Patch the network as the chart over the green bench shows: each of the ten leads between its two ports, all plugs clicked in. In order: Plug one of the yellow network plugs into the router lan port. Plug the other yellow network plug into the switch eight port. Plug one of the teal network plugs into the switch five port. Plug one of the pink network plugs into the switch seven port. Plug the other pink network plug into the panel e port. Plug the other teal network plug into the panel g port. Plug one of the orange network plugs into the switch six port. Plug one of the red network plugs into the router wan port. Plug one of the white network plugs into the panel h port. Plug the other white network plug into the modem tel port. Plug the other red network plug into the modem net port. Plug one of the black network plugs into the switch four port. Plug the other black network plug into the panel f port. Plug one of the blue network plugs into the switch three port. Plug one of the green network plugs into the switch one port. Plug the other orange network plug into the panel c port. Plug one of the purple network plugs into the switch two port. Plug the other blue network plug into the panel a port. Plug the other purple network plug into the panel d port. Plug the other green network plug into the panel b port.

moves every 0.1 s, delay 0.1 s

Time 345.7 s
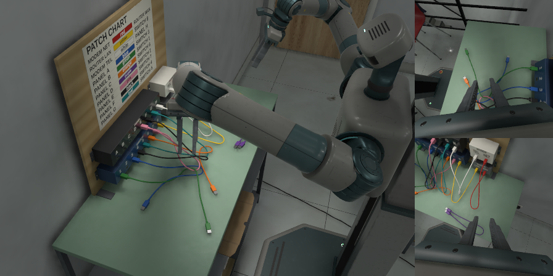C542 R554701578463593503510501599034e642667625 L494727476503591458400499491035e502632427

L543524501500470500500
L536529496500480499500e495511501
L525534490500489499500
L517537486
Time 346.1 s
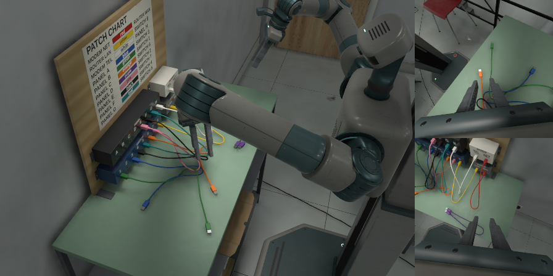C542 R554701578463593503510501599034e642667625 L507735476516591461409499460035e501634427

L512538484
L509535484
L506527487
L505518490e493516494
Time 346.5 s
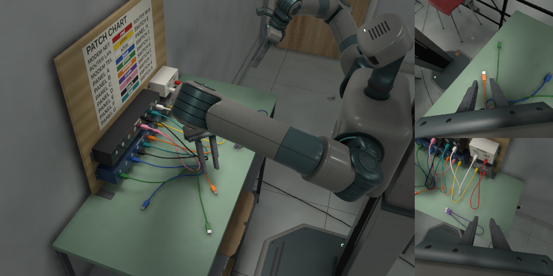C542 R554701578463593503510501599034e642667625 L511747472518590461410500457035e498640426

L503510494e494514493
Le494515493
L501502498
hold
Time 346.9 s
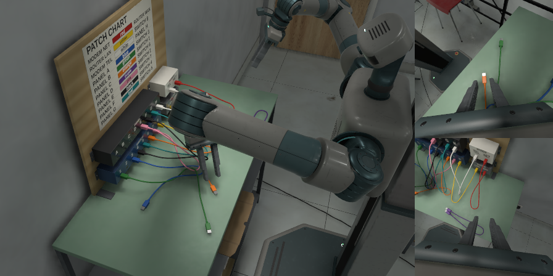C542 R554701578463593503510501599034e642667625 L512751470518591462410500457035e497644424

hold
hold
L501504498501501500500
L501509498501503500497
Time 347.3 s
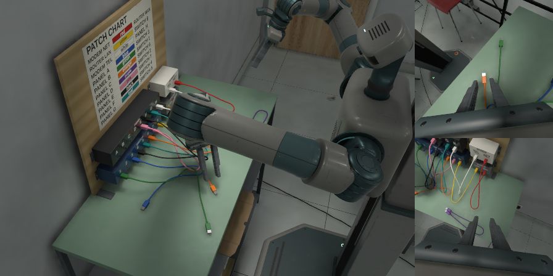C542 R554701578463593503510501599034e642667625 L512751470518591462410500457035e496645423

L501516496501504501500
L502521494500505501500
L503523493500504501500
L503521492
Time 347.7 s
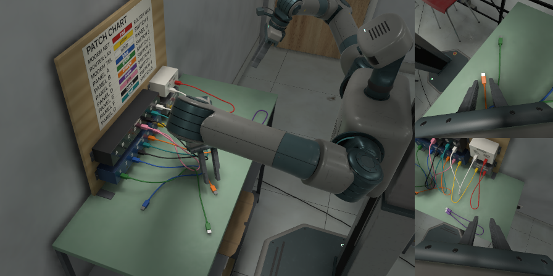C542 R554701578463593503510501599034e642667625 L512756469516591461408499461032e496648424

L503516493
L502510494
hold
hold
